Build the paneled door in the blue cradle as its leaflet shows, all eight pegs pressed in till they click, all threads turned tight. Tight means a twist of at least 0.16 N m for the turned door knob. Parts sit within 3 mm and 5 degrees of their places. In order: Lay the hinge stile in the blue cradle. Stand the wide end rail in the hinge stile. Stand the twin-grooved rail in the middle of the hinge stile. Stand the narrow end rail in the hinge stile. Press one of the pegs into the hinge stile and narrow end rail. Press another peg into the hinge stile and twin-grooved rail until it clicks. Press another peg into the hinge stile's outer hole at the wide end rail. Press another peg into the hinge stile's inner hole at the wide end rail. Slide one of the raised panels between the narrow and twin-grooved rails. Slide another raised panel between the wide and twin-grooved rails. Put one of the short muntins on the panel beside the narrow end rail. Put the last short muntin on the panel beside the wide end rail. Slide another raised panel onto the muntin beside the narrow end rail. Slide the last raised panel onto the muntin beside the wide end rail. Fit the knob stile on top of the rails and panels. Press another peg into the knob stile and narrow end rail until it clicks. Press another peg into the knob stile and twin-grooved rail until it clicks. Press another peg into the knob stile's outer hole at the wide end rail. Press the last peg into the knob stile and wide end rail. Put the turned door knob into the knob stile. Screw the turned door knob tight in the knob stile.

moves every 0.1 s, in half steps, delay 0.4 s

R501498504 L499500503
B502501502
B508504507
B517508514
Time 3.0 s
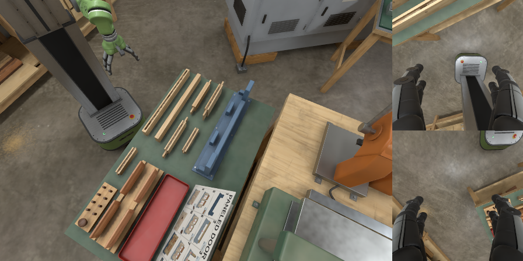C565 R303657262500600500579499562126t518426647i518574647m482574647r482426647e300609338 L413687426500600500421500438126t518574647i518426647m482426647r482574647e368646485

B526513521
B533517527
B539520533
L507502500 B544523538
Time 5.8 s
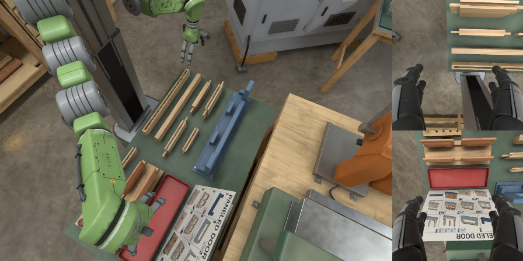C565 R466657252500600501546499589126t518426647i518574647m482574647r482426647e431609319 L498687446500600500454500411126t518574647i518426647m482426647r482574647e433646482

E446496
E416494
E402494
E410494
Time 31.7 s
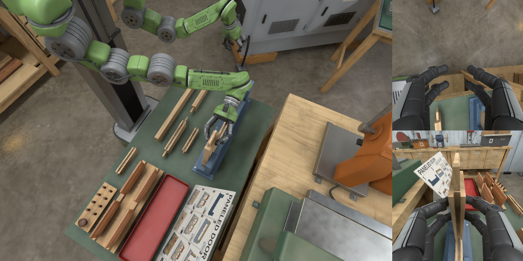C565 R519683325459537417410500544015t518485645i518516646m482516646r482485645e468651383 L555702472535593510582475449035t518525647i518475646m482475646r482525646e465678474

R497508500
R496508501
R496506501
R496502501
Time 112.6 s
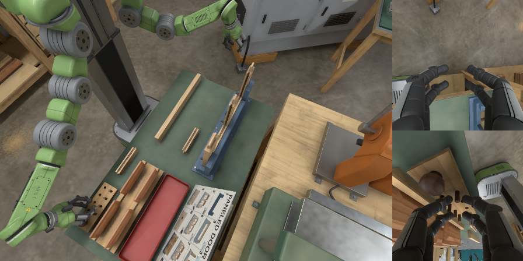C565 R389731267537587533434500575017t518484647i518516647m482517647r482483646e381662320 L555701472534594510583475449034t519525646i518475646m482474647r482525647e464674474

Rt500500499m500495500r500505500
Rm500495500r500505500
Rt500504499i500494498m500497498r500503498
Rt500509497i500487495m500491495r500509495
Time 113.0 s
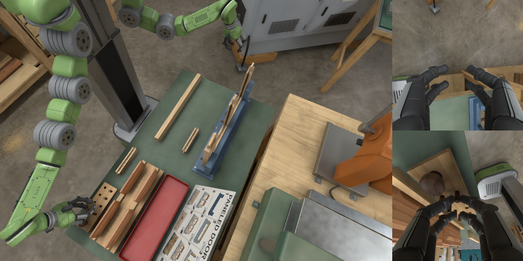C565 R389731267537587533434500575007t518489648i518512648m482510647r482490647e381661320 L555701472534594510583475449034t519525646i518475646m482474647r482525647e464674474

Rt500512495i500482492m500486492r500514492
Rt500512495i500482492m500486493r500514493
hold
hold
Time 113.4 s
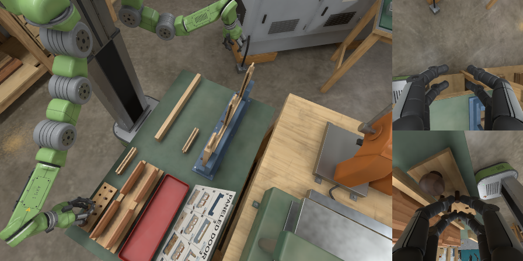C565 R389731267537587533434500575007t518488647i518512647m482507647r482493647e381662320 L555701472534594510583475449034t519525646i518475646m482474647r482525647e464674474

R500486503
R500472503
R500456503
R500448503
R500452503
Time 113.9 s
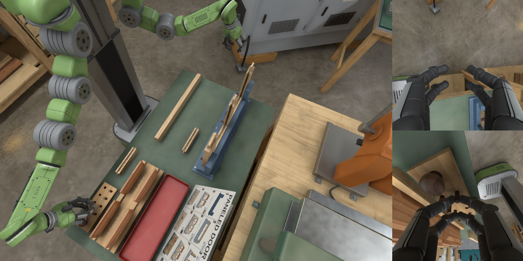C565 R389731267537587533434500575005t518490647i518510646m482505645r482494645e381661320 L555701472534594510583475449034t519525646i518475646m482474647r482525647e464674474

R500466503
R500480503
hold
hold
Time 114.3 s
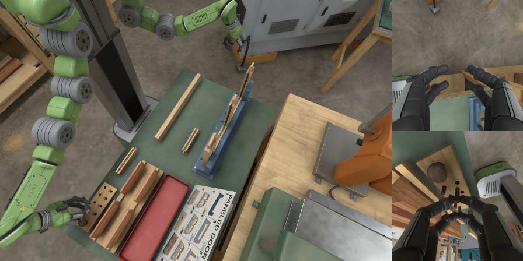C565 R389723267537587532434500575005t518490647i518510646m482505645r482494645e381659321 L555701472534594510583475449034t519525646i518475646m482474647r482525647e464674474

hold
R508492504497498500500
R521484506490496498500
R537474511483494495500
R551466515478492495500
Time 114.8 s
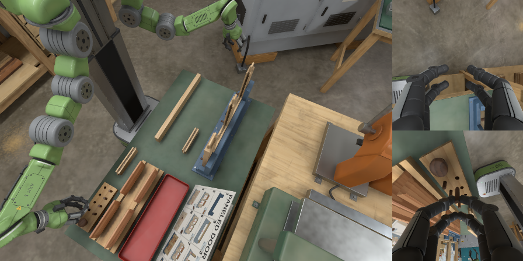C565 R390718267537587533434500575005t518490647i518510646m482505645r482494645e381656321 L555701472534594510583475449034t519525646i518475646m482474647r482525647e464674474

R565458517473488496500
R573454521468484495500e536520561 Le500502500
R576456524466484496500
R577460525466484496500
